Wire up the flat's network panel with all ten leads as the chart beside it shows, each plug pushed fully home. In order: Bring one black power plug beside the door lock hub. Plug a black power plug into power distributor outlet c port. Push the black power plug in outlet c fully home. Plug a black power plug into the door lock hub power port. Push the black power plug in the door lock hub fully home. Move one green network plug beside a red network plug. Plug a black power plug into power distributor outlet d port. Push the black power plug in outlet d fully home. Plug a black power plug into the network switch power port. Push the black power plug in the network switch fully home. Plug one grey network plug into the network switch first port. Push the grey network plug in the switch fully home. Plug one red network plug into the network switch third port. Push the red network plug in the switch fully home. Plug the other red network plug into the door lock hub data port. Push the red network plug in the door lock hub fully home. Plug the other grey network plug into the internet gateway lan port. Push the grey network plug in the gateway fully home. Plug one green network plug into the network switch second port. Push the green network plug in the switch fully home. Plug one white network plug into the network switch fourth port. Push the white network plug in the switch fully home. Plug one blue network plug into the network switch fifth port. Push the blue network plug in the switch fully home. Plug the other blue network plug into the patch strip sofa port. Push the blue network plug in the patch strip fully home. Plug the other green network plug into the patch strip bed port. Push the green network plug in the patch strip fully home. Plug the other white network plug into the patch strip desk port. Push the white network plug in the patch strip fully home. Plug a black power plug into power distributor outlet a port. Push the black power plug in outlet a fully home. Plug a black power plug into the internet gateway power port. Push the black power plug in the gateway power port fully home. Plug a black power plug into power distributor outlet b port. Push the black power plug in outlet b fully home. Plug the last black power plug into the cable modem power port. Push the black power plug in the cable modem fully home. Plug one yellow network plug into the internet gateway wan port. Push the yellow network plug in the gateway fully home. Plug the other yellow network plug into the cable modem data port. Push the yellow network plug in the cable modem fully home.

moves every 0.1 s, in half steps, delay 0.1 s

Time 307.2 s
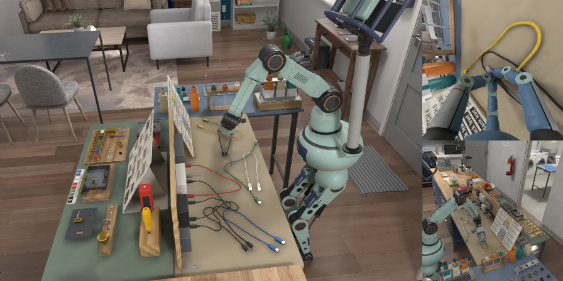C535 R515767664495568573479571433005t500497645i513503646m487507647e562651626

R499520518510498488500
R500520512510500490500
R501516506507500493500
R499512504505498495500t500503499i492499497m508495496
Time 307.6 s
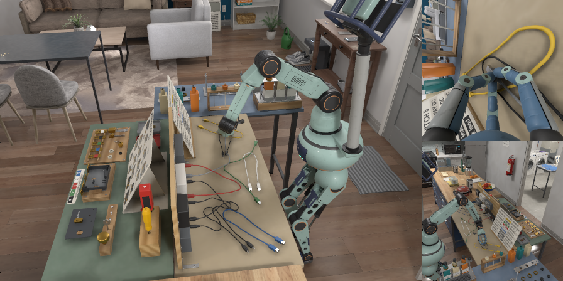C535 R515771668501562578486578438005t500497645i513503646m487507647e558657626

Rt500501500i497500499m503498499
Rt500499500i501501500m499501500
Rt500497500i503502500m497502500
Rt500495500i504503500m496503500
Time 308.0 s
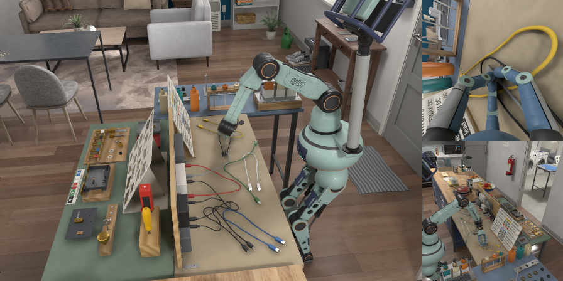C535 R515772668501561579488579439007t500496645i514503646m486507647e558658626

Rt500483500i509508500m491506499
Rt500484501i509510501m491507500
Rt500489501i506509501m494505500
Ri504509502m498503501
